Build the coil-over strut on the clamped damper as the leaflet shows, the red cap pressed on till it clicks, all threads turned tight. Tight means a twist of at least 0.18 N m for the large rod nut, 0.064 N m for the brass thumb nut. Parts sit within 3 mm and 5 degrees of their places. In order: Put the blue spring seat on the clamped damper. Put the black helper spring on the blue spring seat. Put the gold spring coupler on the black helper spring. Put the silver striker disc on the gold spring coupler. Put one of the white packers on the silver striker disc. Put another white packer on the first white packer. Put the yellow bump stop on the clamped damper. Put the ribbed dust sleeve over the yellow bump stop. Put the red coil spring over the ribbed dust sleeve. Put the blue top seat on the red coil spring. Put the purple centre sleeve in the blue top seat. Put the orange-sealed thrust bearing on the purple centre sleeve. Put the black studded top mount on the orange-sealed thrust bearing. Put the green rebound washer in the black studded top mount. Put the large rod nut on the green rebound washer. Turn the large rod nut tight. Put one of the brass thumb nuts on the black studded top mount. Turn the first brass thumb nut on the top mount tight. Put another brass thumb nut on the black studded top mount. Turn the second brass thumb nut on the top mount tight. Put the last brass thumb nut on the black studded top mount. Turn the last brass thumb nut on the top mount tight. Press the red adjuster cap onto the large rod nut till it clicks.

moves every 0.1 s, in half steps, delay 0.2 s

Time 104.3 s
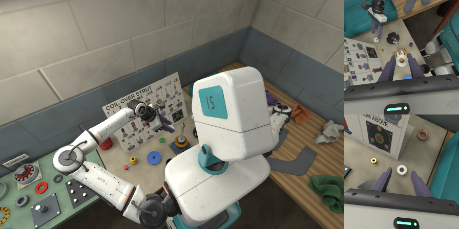C552 R553756450453582533557500582062e648678394 L507695383554582518532500405039e424637311

L532486524
L533486522502498501500
L524490515
L512496508501498498500
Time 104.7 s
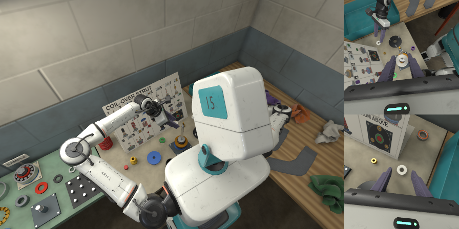C552 R553756450453582533557500582062e648678394 L513692388554582519534499406039e428635317

hold
L498500499
hold
hold
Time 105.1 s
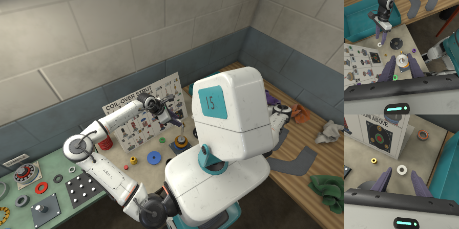C552 R553756450453582533557500582062e648678394 L515691389554582520535500406039e430634319

R491512507500500500496 L519500507
R482524515 L538502513
R478534520 L543508517
R478538520 L537514515502500501500
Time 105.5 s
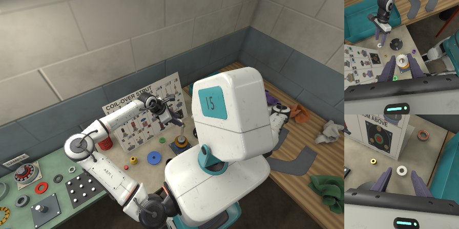C552 R551758451453582533557500582062e647679395 L518691390554582520535499406039e430634320

R485534514 L521524507e515498518
R494526506 L508532503
R497514501 L500536500
L500538500
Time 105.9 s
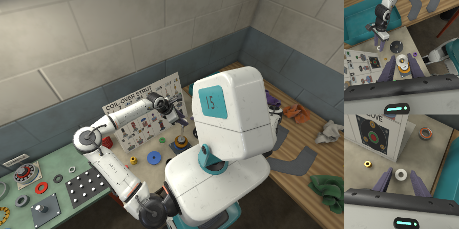C552 R548765454453582532557500582058e641685397 L524695393554582520535500406039e435633326

L500536500
L500538500
L500544500
L500552500
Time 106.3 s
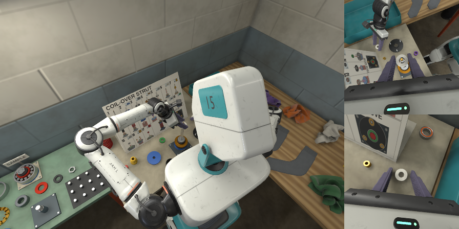C552 R548766454453582532557500582058e641686397 L524703393554582520535500406039e435636327

L500568500
L500580500e505532517
L500586500e507532517
L498586499
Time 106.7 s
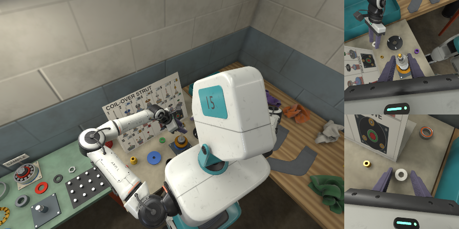C552 R548766454453582533557500582058e641686397 L524717393554582520535500406039e435641329

L498580499
L500570500
L500552500
L500534500
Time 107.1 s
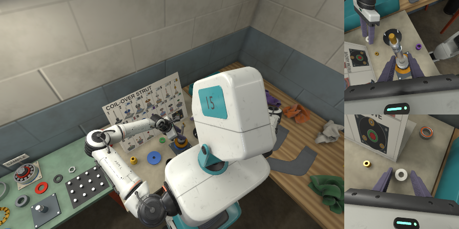C552 R548766454453582533557500582058e641686397 L524735393554582520535500406039e436650333

L500516500
hold
hold
L500500500
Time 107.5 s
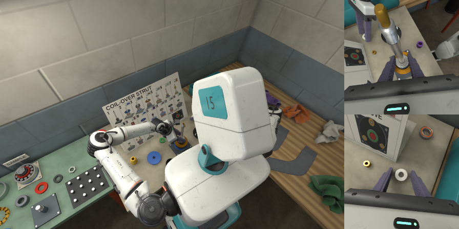C552 R548766454453582533557500582058e641686397 L524741393554582520535500406038e436654334

hold
hold
hold
R500500500500500500475 L500500500500500500524
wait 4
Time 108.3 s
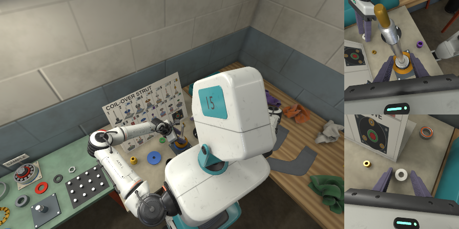C552 R548766454453582533557500582048e641686397 L524741393554582520535500406062e436654334

hold
R500492500500500500492 L496494499
R501472498 L485480495
R499458497500498500500 L474464489
R498460495500494500500 L467452486
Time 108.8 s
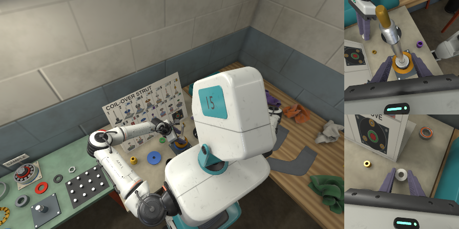C552 R548765454453582533557500582038e641685397 L524740393554582520535500406062e436654334

R497466490498490499500 L467452486497500501500
R496462488500486500500 L470460489
R492450480500482500500 L472474490499500502500
R491430465500474500500 L470482489499498502500
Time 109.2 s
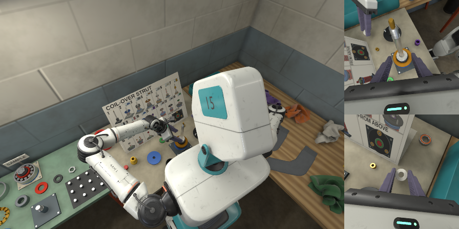C552 R547756453451582530552500585038e643682397 L517730390553582520535500406062e431649328

R490414450500466500500 L457488483499498504500
R489408441498464499500 L431494474498498506500
R487410434498464499500 L410502466498498506500e464496434
R486410431497464501500 L401510461496498505500
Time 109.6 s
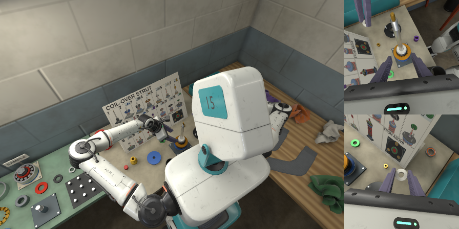C552 R545740444446582520533499594038e647676396 L508726387551583520536501407062e427647321

R487412430497464501500 L398518460496496505500
R486416425500466500500 L399526460496498505500
R485418423500466500500 L399530460498498506500
R483420422498466499500 L401532461498498506500
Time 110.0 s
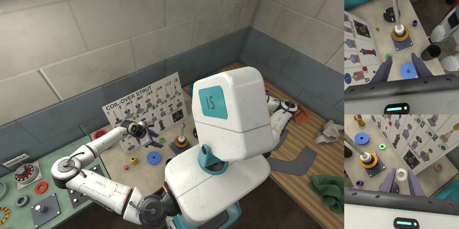C552 R543721429443582504507500600038e649670395 L486729378548586520539500408062e418648305

R479422422498466499500 L401536463498498506500e488514443
R475426421498466499500 L402540465496498505500
R473436425497470501500 L408542466496498505500
R475452438499476502500e470492525 L418546469497498508500
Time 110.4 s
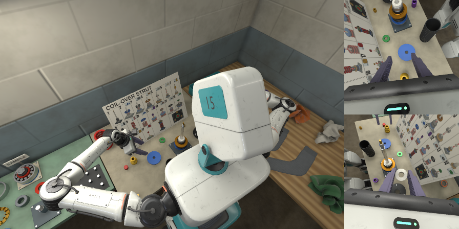C552 R539703412444582490482500598038e647668397 L465736370545587520540500408062e414653290

R477468456500482500500 L435540475497498508500
R481480470498488499500 L459530484
R482486479497492501500 L475524491499498504500
R478486477499492502500 L484524497498498506500
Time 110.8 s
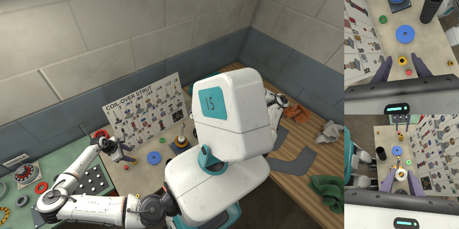C552 R534694399447582481466500594038e640667403 L448745363541589518541500409062e413657282

R478490477500492500500 L489522496e500500511
R488496487 L494514498
hold
R500500500
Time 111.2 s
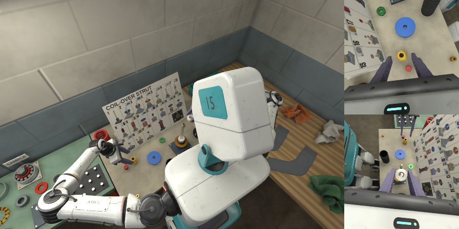C552 R529691395448582477460500592038e634667407 L445750362539591518542500409062e413658282

hold
hold
R481500493 L513514507
R465500485 L525528513
R459506484502500501500 L523540512
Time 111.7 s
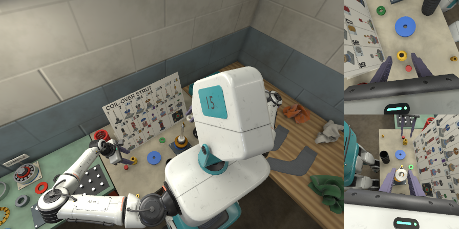C552 R529691395448582477460501592038e633667407 L445750362538591518542500409062e413658282

R464512483 L513544507
R479522488 L506542502
R491532497 L502538501
R498536499 L500536500
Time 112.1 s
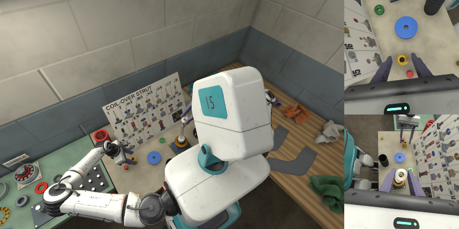C552 R521693391448582478460500592038e625668411 L449758365539591517542500409062e413661287

R500536500 L500530500
R502536501 L500516500
R502536501
R500538500 L500500500
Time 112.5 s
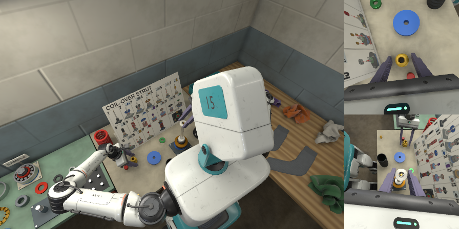C552 R520700391447582478460500592038e626671410 L450766365539591518542500409062e414665290

R500546500
R500562500
R500576500
R500582500
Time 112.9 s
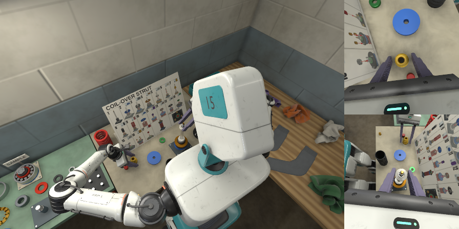C552 R520709391447582477460500592038e628674409 L450766365538591518542500409062e414665290

R502584501
R502578501
R500568500
R500550500
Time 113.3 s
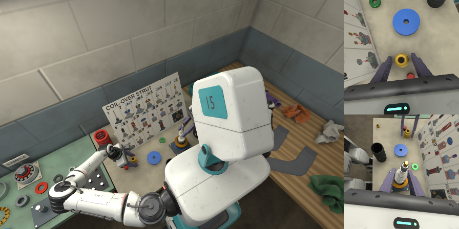C552 R520727391447582477460500592038e630681406 L450766365538591518542500409062e414665290

R500532500
R500514500
R500504500
hold
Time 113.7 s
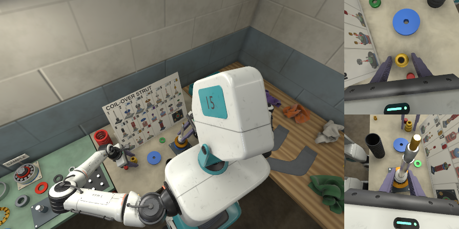C552 R520738391447582477460500592038e631685404 L450766365538591518542500409062e414665290

hold
R500500500500500500518 L500500500499500502475
hold
hold
hold
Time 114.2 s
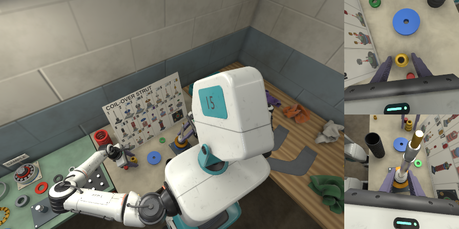C552 R520738391447582477460500592038e631685404 L450766365538591518542500409062e414665290

R500500500
hold
hold
L500500500500500500491
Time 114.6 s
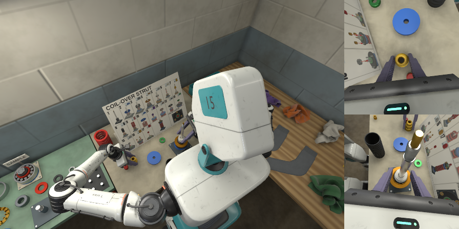C552 R520738391447582477460500592056e631685404 L450766365538591518542500409043e414665290

R506492502 L500490500
R516476508 L500470500
R526460511 L501460503e497476490
R531452513 L506464502
R536446519 L509466503
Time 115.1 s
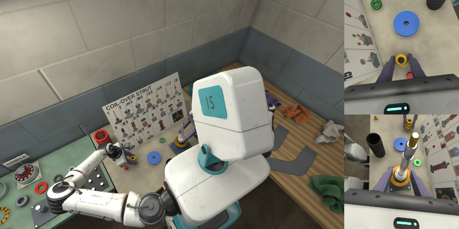C552 R523735392447582478461500592056e633684404 L450762365538591518542500409042e414663289

R547442523501498498500 L513462505
R550446528502494494500 L525446509
R543458530503490491500e506472500 L538426513
R532472528504488489500e493480508 L547414517
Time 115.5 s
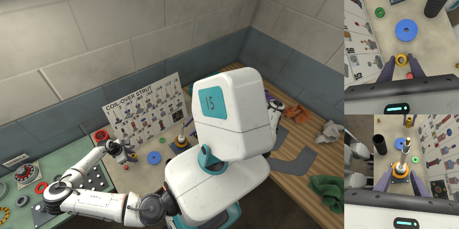C552 R532723396448583478460499592056e640677401 L452754365538591517542500409042e414659288

R526486524504490489500 L555412519
R533490522503492491500 L560414521
R553484531505494493500 L564416523e511458529
R572480536503500499500 L568418524e513458534
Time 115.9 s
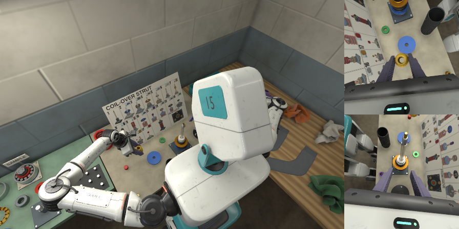C552 R539718402457587476453500588056e640672402 L463735369537591518542500409042e414652289

R587476537498506506500 L570422523e518454538
R592474534495508509500 L572424525501500498500
R591472530494510511500 L574426526
R576476525494510511500 L575430527
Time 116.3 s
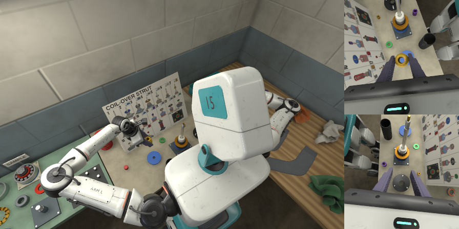C552 R555713410455586477454499589056e650667394 L478718375537591518542500409042e417642297

R553482517495508507500 L579432530
R530490511497506503500 L578438532
R513498505 L573448528e542460549
L560462523
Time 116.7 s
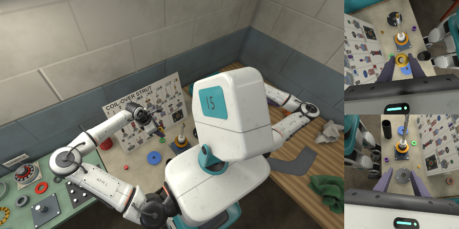C552 R570708414448582477460500592056e661659381 L495702381538591518542500409042e424633307

R498500499500500500500 L539476516
R498500499 L530484511
L533484514
L539482516
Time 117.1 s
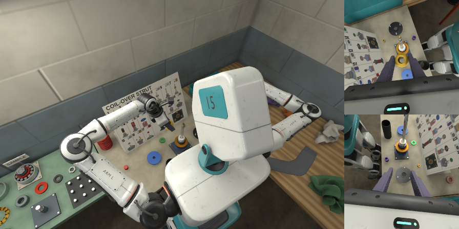C552 R571708415447582477461500592056e662658380 L506695385538591517542500409042e431626316

L541484517
L530488513
L513496505
hold
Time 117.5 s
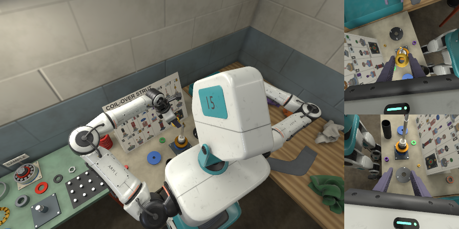C552 R571708415448582477460500592056e662658380 L514692388538591518542500409042e437624321

hold
hold
L516500508
L533500516
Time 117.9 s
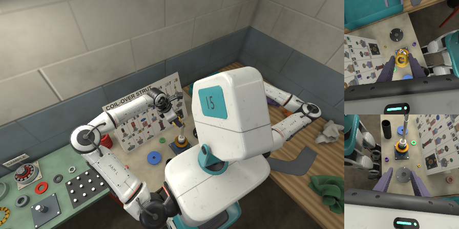C552 R571708415448582477460500592056e662658380 L515691389538591518542500409042e438624322

L540504520
L538510520
L524522511e519500517
L508530503
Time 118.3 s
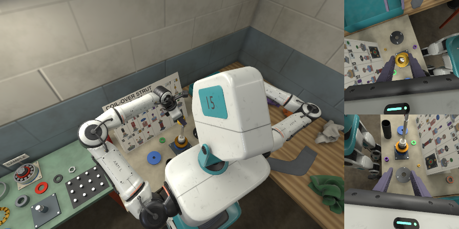C552 R571708415448582477460500592056e662658380 L522692392538591517542500409042e442623327

L500534500
L500534500
L500536500
L500536500
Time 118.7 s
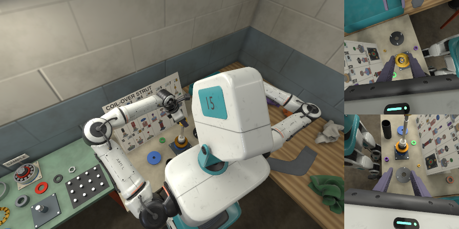C552 R571708415448582477460500592056e662658380 L524699393538591518542500409042e444624330

L500536500
L500540500
L500554500
L500570500
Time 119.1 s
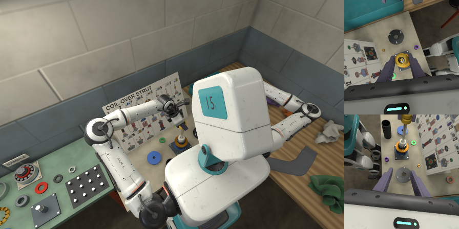C552 R571708415447582477460500592056e662658380 L524707393538591518542500409042e444628332

L500580500e506526519
L500580500
L500574500
L498566499
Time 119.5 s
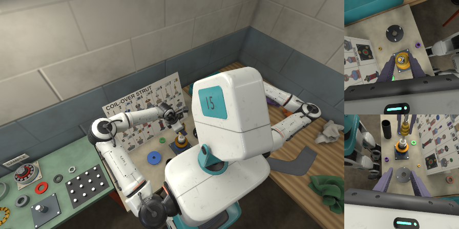C552 R571708415448582477460500592056e662658380 L524722393538591518542500409042e445633335

L498548499
L500530500
hold
hold
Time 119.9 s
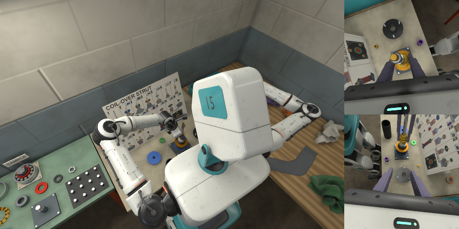C552 R571708415448582477460500592056e662658380 L524735393538591518542500409042e446639339

L498502499
hold
L500502500500500500535
hold
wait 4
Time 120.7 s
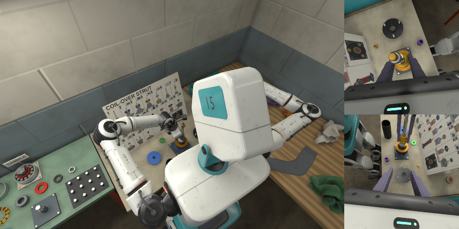C552 R571708415448582477460500592056e662658380 L524736393538591518542500409042e446640339

hold
hold
L498496499
L491482495
L484464492
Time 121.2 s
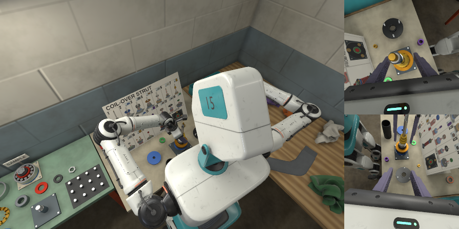C552 R571708415448582477460500592056e662658380 L524736393538591518542500409077e446640339

L478448490
L476442489
L476442489
L476444489
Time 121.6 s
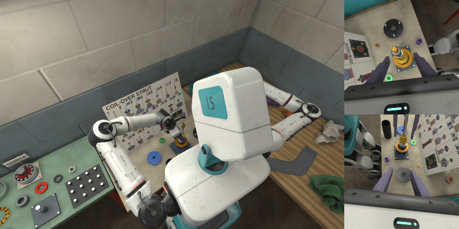C552 R571708415447582477460500592056e662658380 L521729391538591518542500409077e443637335

L481458489
L484474486
L480486472e484486473
L474494455499502502500e475486462
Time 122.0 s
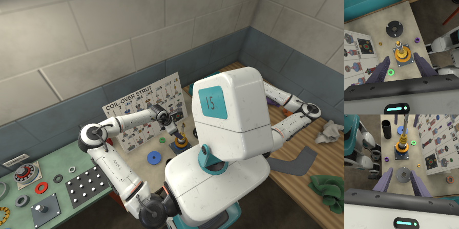C552 R571708415447582477460500592056e662658380 L516717389538591518542500409077e438632328

L465506430500506500500e464496447
L462522410498508499500
L466534403498510499500
L471544407499512502500
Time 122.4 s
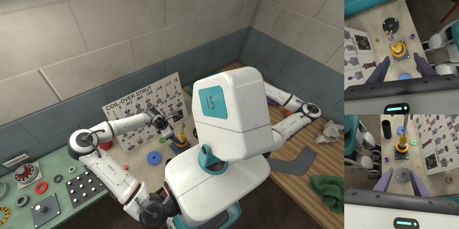C552 R571708415447582477460500592056e662658380 L510716379538591517540501408077e432630320

L479550416499512502500
L485550429498512499500
L491538452498510499500
L497526473
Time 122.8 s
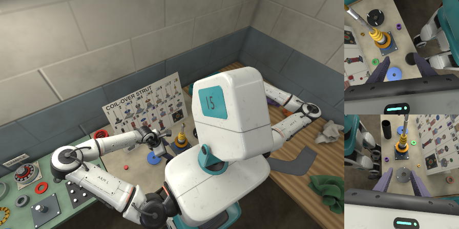C552 R571708415447582477460500592056e662658380 L504725359539591515533501406077e423634307

L501524485497506501500e498502506
L502524488498506499500
L502516494500504500500
hold
